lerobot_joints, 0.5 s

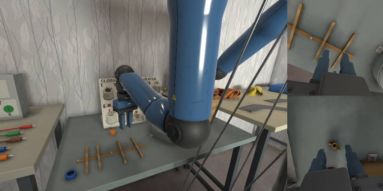R joints -2 37 48 1 -78 -8, 667 -187 56, 12 2 -99, 18 -98 0, 41. L joints 12 -11 123 0 -112 6, 348 273 107, 0 0 -100, 31 -95 0, 26. Torso joints 666. Base. Camera -169 406 394, 89 -37 -27, -38 -93 2
{"right_j1.pos": -2.4, "right_j2.pos": 37.0, "right_j3.pos": 47.9, "right_j4.pos": 1.0, "right_j5.pos": -78.0, "right_j6.pos": -8.3, "right_grip.pos": 44, "left_j1.pos": 12.2, "left_j2.pos": -11.3, "left_j3.pos": 123.1, "left_j4.pos": 0.2, "left_j5.pos": -111.9, "left_j6.pos": 5.8, "left_grip.pos": 28, "t1.pos": 666.0, "forward.pos": 0.0, "left.pos": 0.0, "turn_left.pos": 0.0}

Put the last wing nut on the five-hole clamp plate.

{"right_j1.pos": -2.7, "right_j2.pos": 42.1, "right_j3.pos": 31.3, "right_j4.pos": 1.0, "right_j5.pos": -66.5, "right_j6.pos": -8.2, "right_grip.pos": 44, "left_j1.pos": 12.2, "left_j2.pos": -11.3, "left_j3.pos": 123.1, "left_j4.pos": 0.2, "left_j5.pos": -111.8, "left_j6.pos": 5.8, "left_grip.pos": 28, "t1.pos": 665.9, "forward.pos": 0.1, "left.pos": 0.1, "turn_left.pos": 0.0}
